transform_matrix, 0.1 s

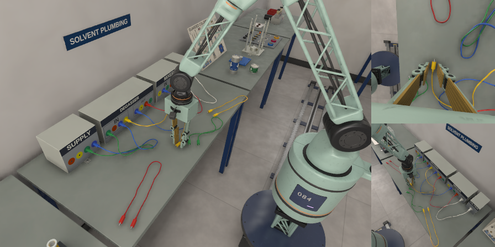R 256 -606 844, 0 0 -100, -7 -100 0, 30. Camera 959 -192 1651, -67 -37 -65, -52 85 5
matrix: 0.998 -0.068 0.003 0.256 -0.068 -0.998 0.001 -0.606 0.003 -0.001 -1.000 0.844; gripper: 0.030

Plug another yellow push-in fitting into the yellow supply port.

matrix: 0.998 -0.068 0.003 0.256 -0.068 -0.998 0.000 -0.606 0.003 0.000 -1.000 0.844; gripper: 0.001
